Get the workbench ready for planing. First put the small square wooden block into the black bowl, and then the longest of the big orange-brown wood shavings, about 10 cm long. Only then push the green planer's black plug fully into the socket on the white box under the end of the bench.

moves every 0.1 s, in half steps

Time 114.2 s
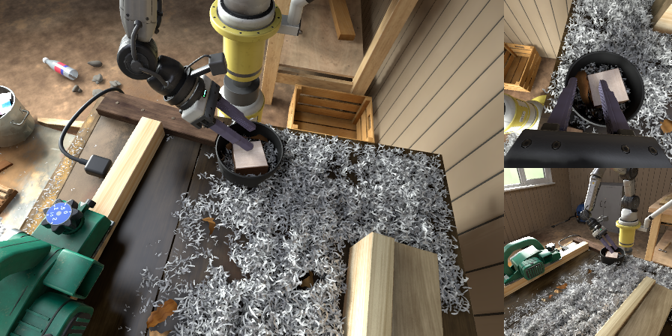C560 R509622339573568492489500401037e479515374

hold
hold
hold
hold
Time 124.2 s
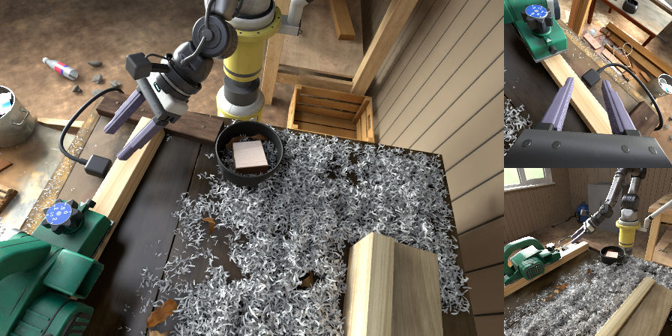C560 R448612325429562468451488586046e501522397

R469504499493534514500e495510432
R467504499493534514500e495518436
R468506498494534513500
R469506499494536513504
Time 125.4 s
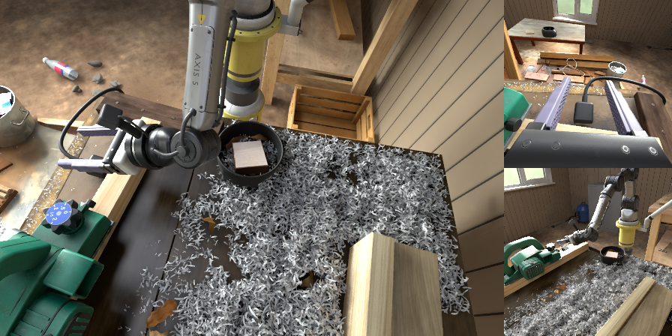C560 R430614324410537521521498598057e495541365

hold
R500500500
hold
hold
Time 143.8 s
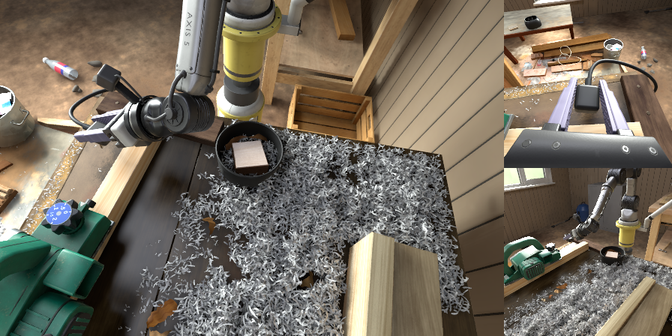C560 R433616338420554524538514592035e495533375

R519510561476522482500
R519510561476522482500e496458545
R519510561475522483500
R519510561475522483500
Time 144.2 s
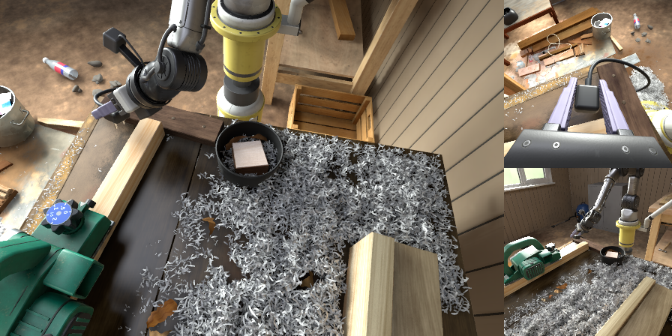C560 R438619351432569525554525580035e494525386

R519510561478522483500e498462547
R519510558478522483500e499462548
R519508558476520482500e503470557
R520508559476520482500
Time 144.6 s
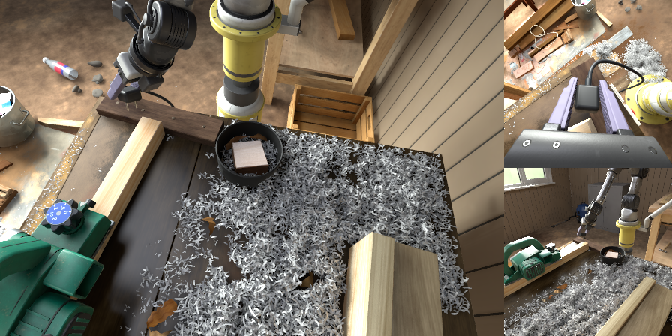C560 R442621365446582520570530564035e495517399

R519508558477522484500
R518510556477522484500
R518514553478520483500
R518522546478520483500
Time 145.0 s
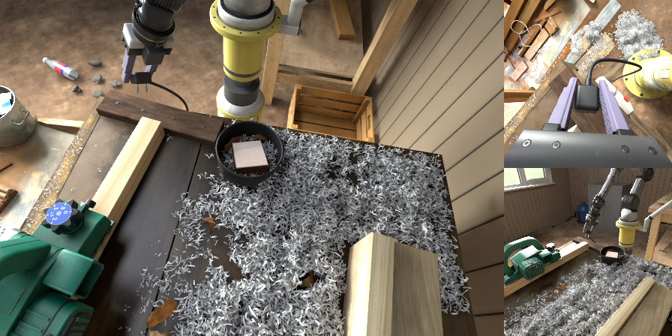C560 R446624377460591512583531546035e497513412

R516530537478522483500
R515540527476522482500
R515548520475522483500
R514556514475520483500
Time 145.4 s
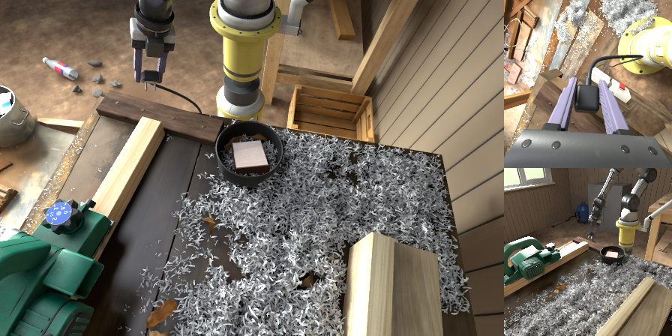C560 R450633384473596500593526525035e496513414

R513560506478518483500
R508548503483516486500
R505536503487512491500
R505530503490510493500
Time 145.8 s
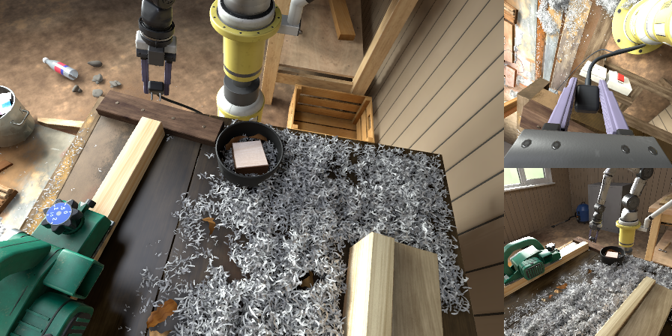C560 R451644385482598488598519510035e482514407

R506530502490510493500
R504546501485512490500
R507574500480516487500
R510592499477518484500
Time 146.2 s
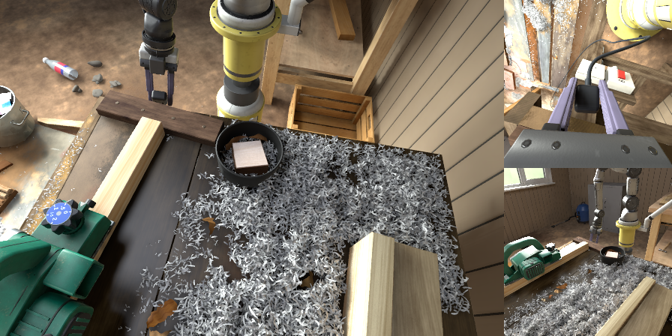C560 R452652385487597481599513501035e462521400

R506598499478518486500
R504588501482516488500
R504568501485512490500
R503544499492508494500
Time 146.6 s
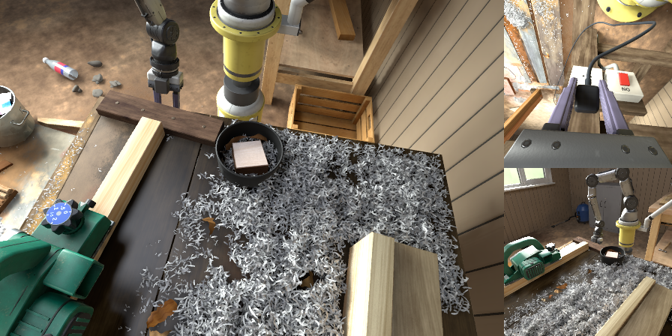C560 R453674385494594466599501486035e445544402

hold
R500502500
hold
R500498500498500499500
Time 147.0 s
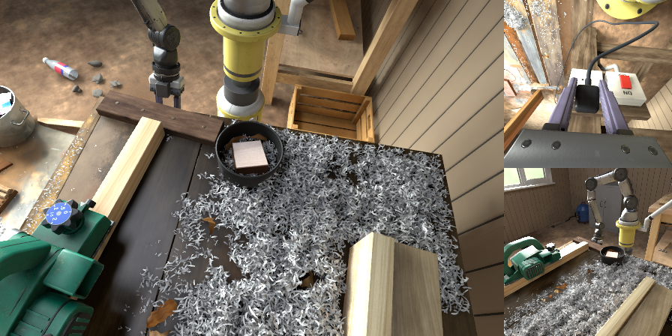C560 R454677385494594465599500484035e444547402

hold
hold
R500500500
hold
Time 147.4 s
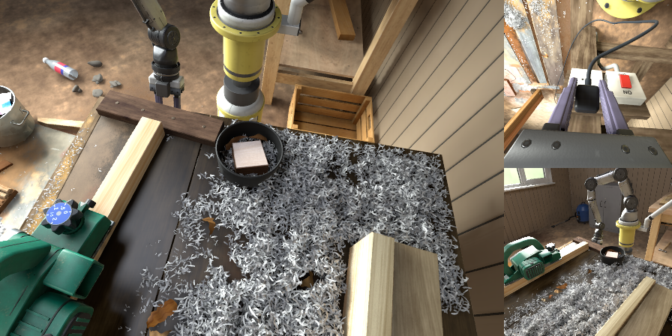C560 R454677385494593465599500484035e444547403

hold
hold
hold
hold
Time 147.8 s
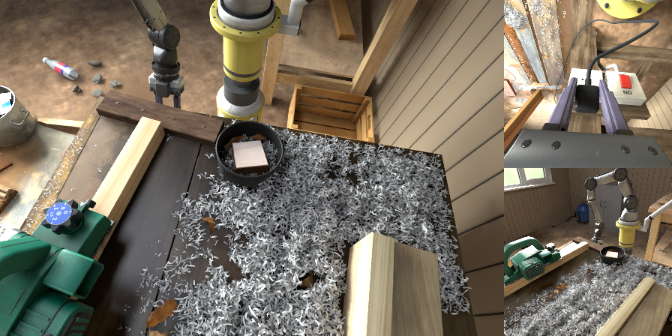C560 R454677385494593465599500484035e444547403

hold
hold
hold
hold
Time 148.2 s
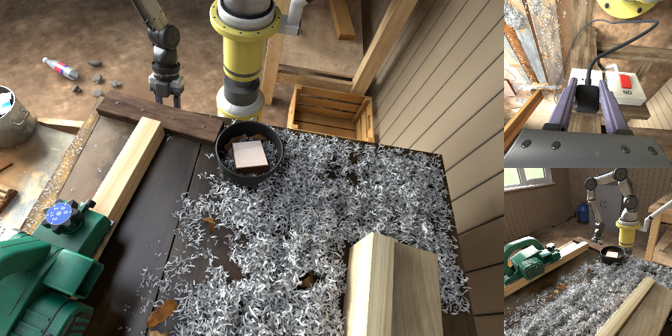C560 R454677385494593465599500484035e444547403

hold
hold
hold
hold
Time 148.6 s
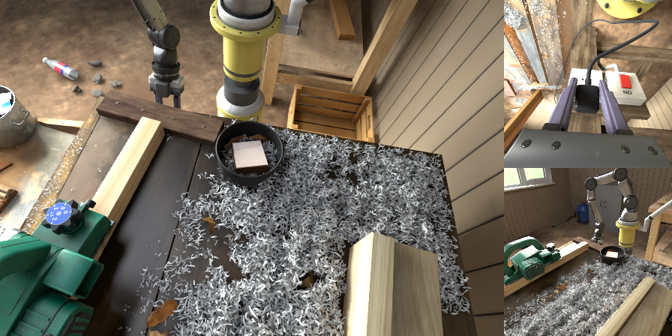C560 R454677385494593465599500484035e444547403

hold
hold
hold
hold
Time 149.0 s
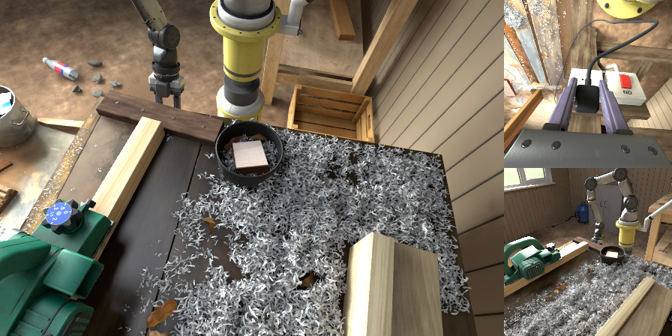C560 R454677385494593465599500484035e444547403

hold
hold
hold
hold
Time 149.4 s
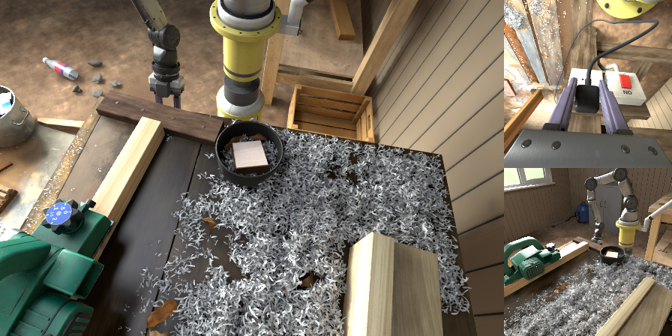C560 R454677385494593465599500484035e444547403

hold
hold
hold
hold
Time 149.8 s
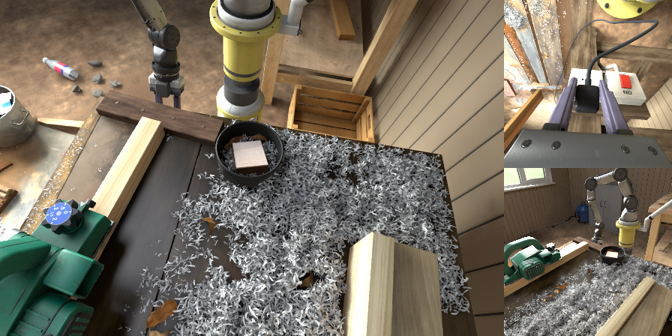C560 R454677385494593465599500484035e444547403

hold
hold
hold
hold
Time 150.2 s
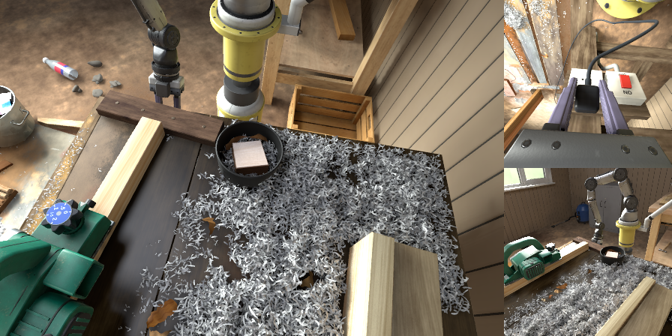C560 R454677385494593465599500484035e444547403

hold
hold
hold
hold
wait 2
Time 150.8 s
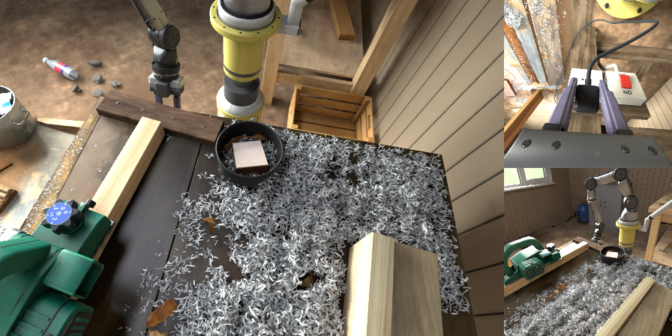C560 R454677385494593465599500484035e444547403

hold
hold
hold
hold
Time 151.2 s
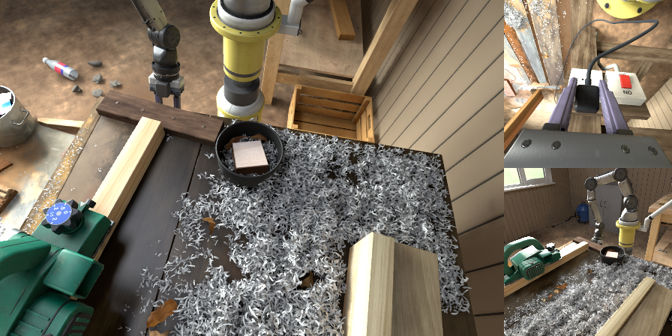C560 R454677385494593465599500484035e444547403

R498522499497500501500
R498546496
R501560496496500499500
R499562494494500501500
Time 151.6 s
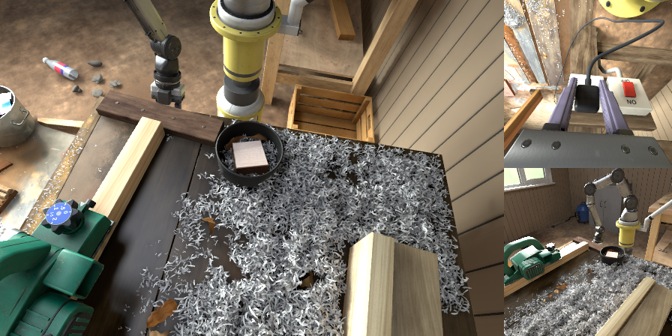C560 R453685384494593463599500484035e441556403

R498552496494500501500
R499540497496500502500
R501530496
R500524493497500501500
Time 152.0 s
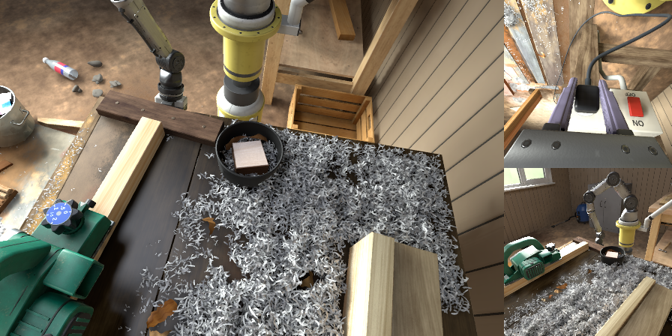C560 R453695383493591460599501485035e440568403

R500514493496500499500
R498504492496500499500
R497500491494500501500
R498500489494500501500
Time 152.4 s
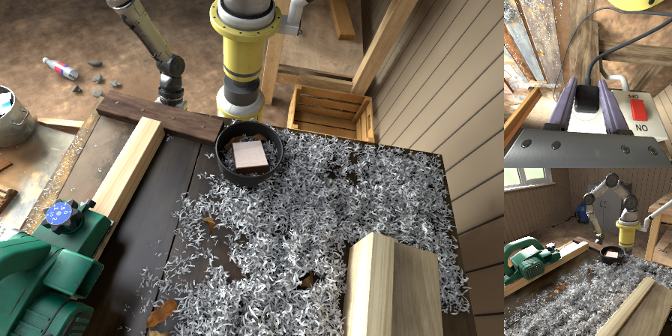C560 R453697381493590457599501485035e439571403

R497500486493500500500
R498502484492500502500
R499502490494500501500
hold
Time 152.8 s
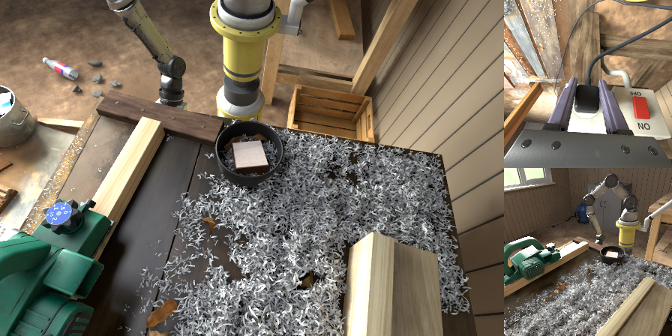C560 R452698379492588452599500484035e439572404

R499500494
hold
hold
R497502493
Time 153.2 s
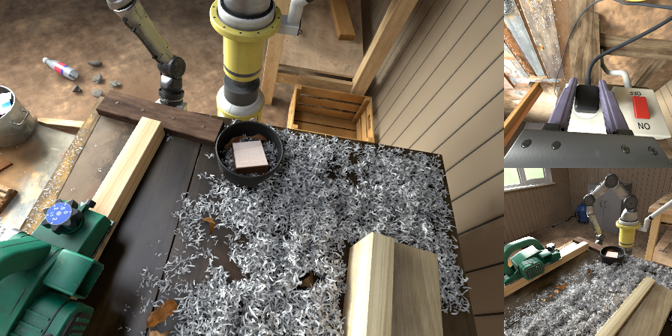C560 R452698379492588452599500484035e439572404

R498506492
R498508492
R499508494
hold
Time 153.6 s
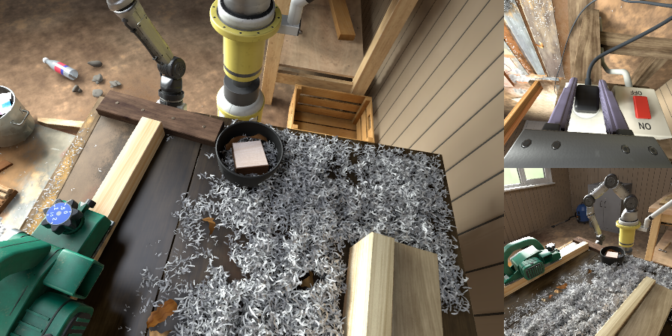C560 R452698379492587451599500484035e439573404

R499508497
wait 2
R500506493
R498504489
R498504484
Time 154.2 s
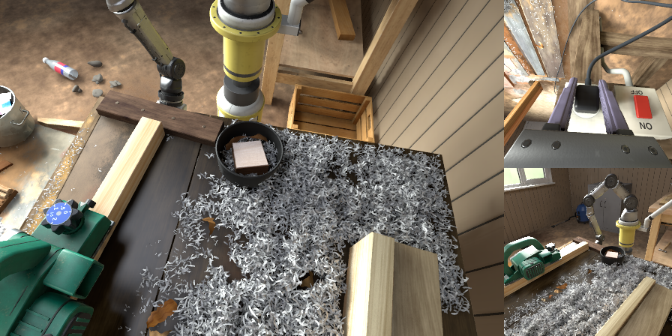C560 R452698378492587452599500484035e439573402

R497504479
R495504475
R495502475
R496502478
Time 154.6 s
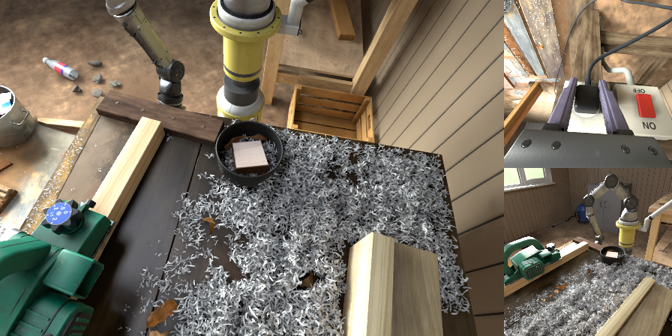C560 R452698376492588453599500483035e440573400

R495502475
R500500500500500500500
hold
hold
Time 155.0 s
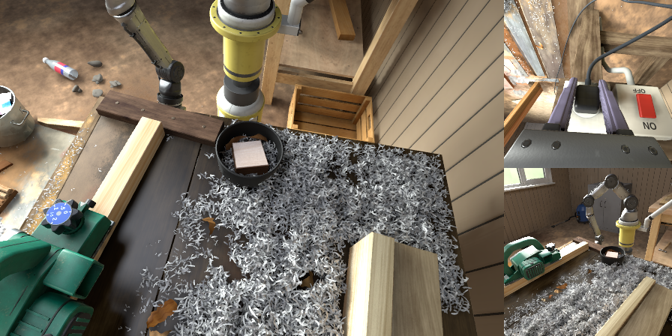C560 R452698376492588453599500484035e440573400

hold
hold
hold
R501500498500500500500
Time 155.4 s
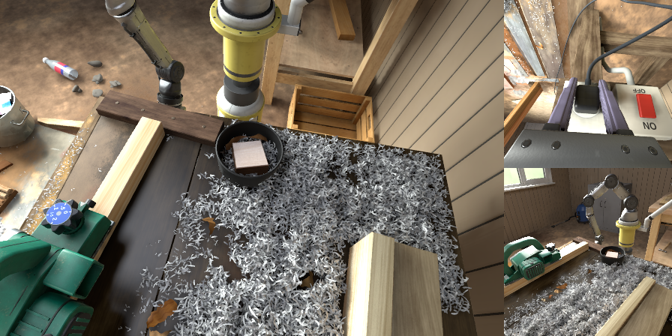C560 R452698376492588453599500484035e440573400

R501500498500498500500
R502500501
R501500503
R502500504
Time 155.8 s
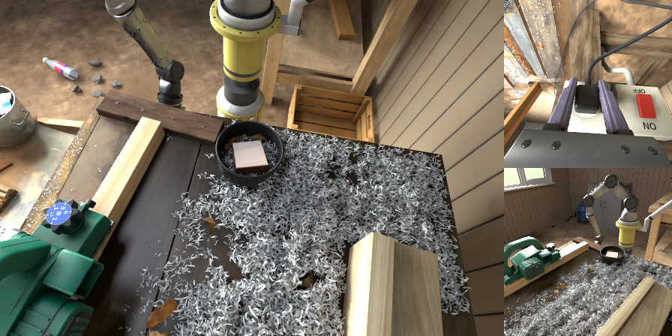C560 R452698376492588453599500484035e440573400

hold
hold
hold
R502502504500500500521
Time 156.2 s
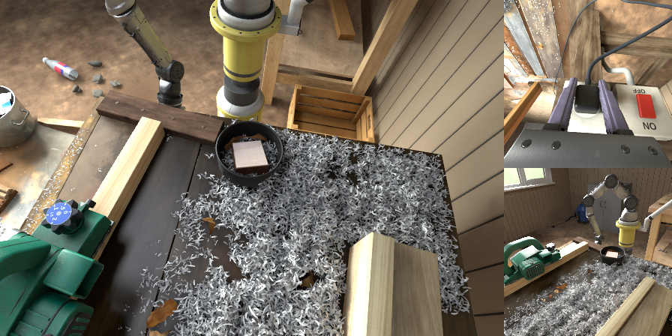C560 R452698376492588453599500484035e440573400

hold
R499500502
hold
R502490504502500501500
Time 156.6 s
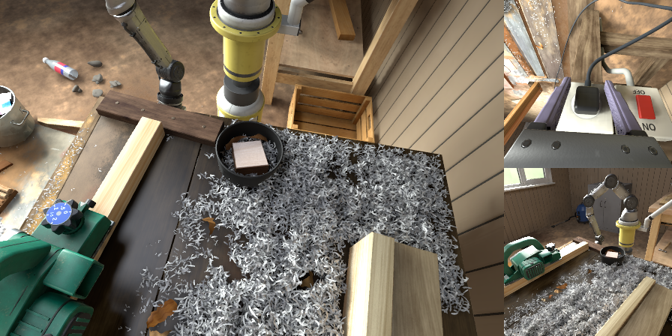C560 R452698377492588453599500484056e440573400

R504472512504500501500
R503454521508500498506
R503440528514500497500
R504434529514498497509
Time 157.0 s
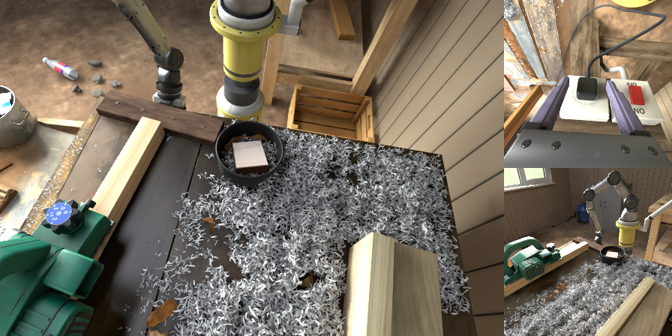C560 R453689381493591459599501484062e441561401

R504434529514498497500
R504440527513500499500
R503452521510500499500
R503470514507500497500
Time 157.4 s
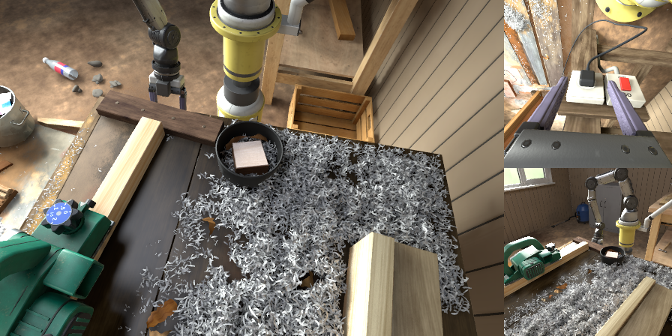C560 R454676387494594467599501485066e445545403

R501488506
R500498500500500500503
hold
hold
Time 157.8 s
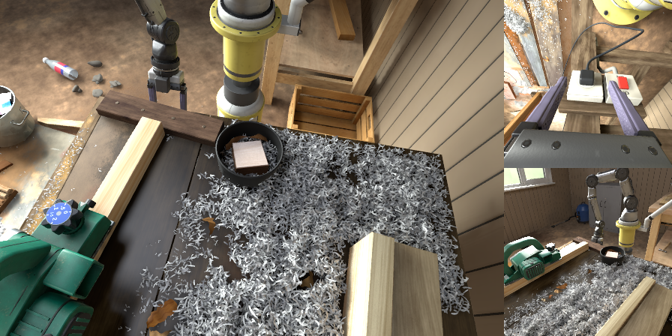C560 R454674388495595468599501485069e445543403

hold
hold
hold
hold
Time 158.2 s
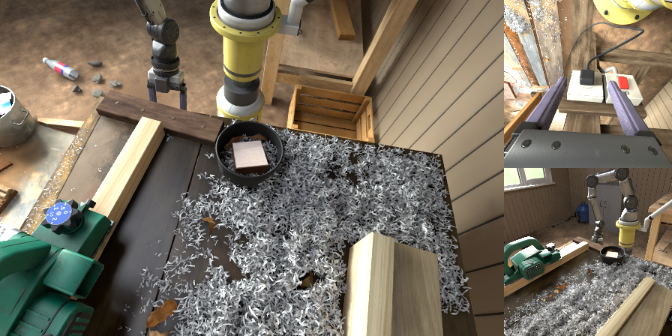C560 R454674388495595468599501485069e445543403

hold
hold
hold
hold
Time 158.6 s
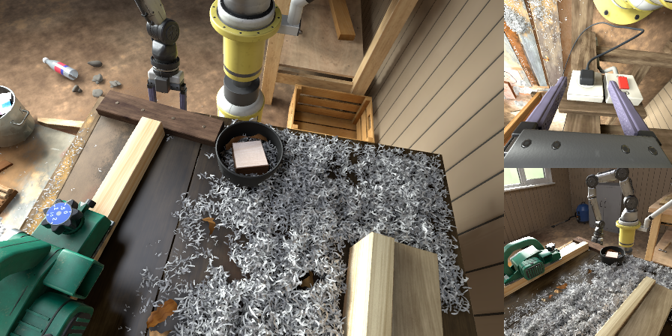C560 R454674388495595468599501485069e445543403

hold
hold
hold
hold
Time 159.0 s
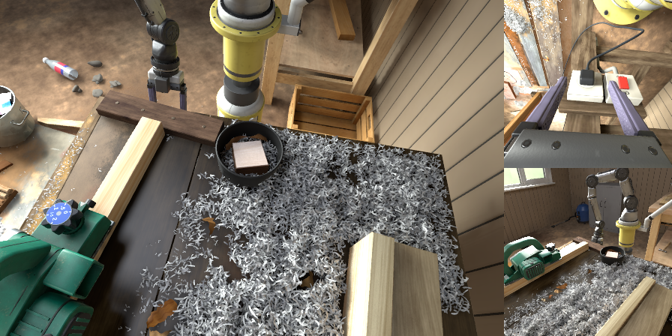C560 R454674388495595468599501485069e445543403

hold
hold
hold
hold
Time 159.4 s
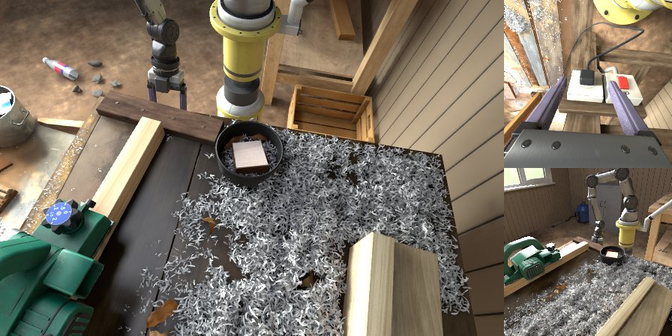C560 R454674388495595468599501485069e445543403

hold
hold
hold
hold
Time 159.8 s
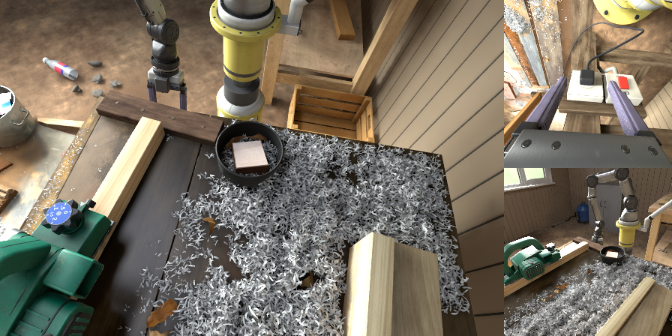C560 R454674388495595468599501485069e445543403

hold
hold
hold
hold
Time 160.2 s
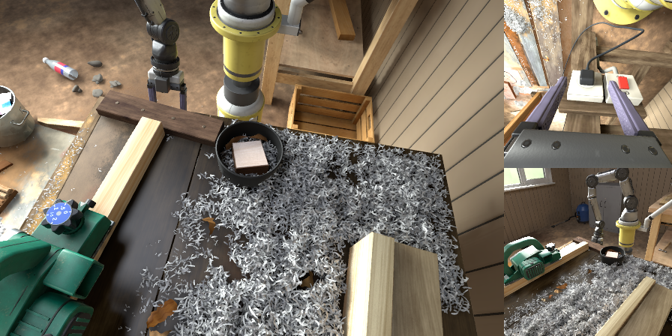C560 R454674388495595468599501485069e445543403

hold
hold
hold
hold
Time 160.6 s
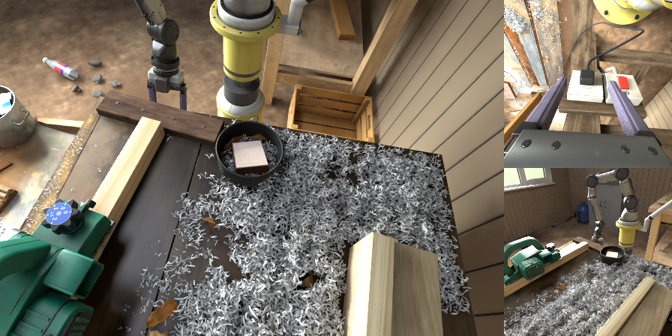C560 R454674388495595468599501485069e445543403

hold
hold
hold
hold
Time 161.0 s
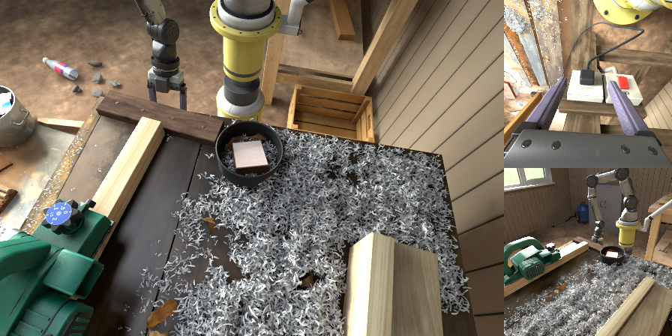C560 R454674388495595468599501485069e445543403

hold
hold
hold
hold
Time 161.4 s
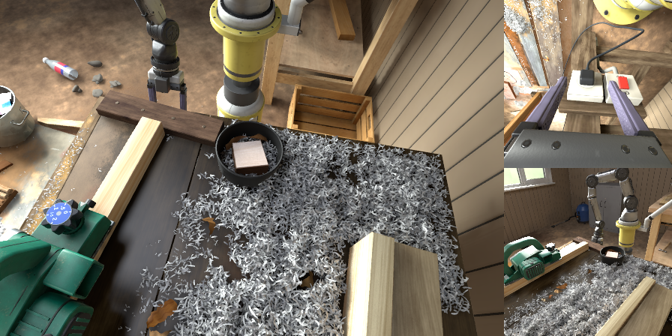C560 R454674388495595468599501485069e445543403

hold
hold
hold
hold
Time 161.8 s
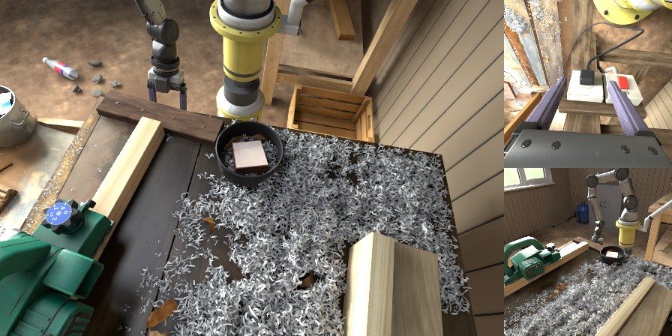C560 R454674388495595468599501485069e445543403

hold
hold
hold
hold
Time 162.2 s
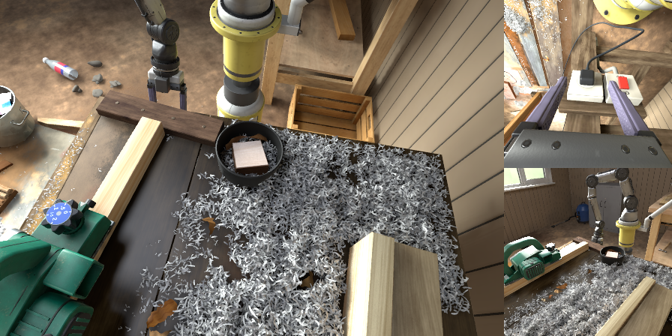C560 R454674388495595468599501485069e445543403

hold
hold
hold
hold
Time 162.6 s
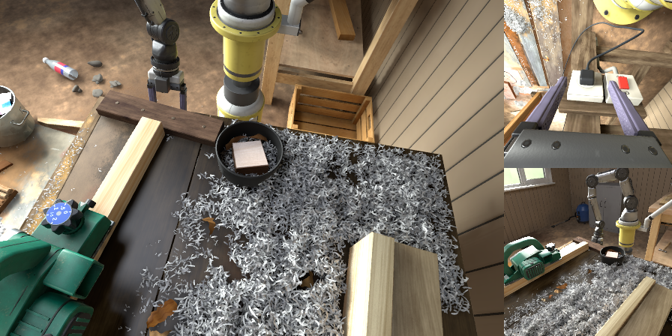C560 R454674388495595468599501485069e445543403

hold
hold
hold
hold
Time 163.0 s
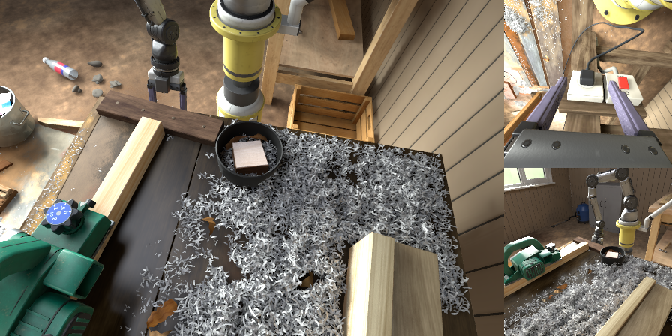C560 R454674388495595468599501485069e445543403

hold
hold
hold
hold
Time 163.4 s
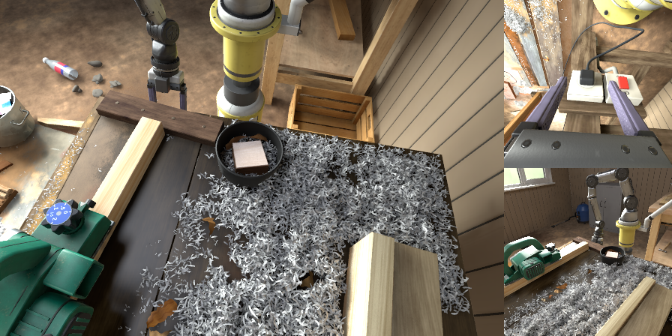C560 R454674388495595468599501485069e445543403

done
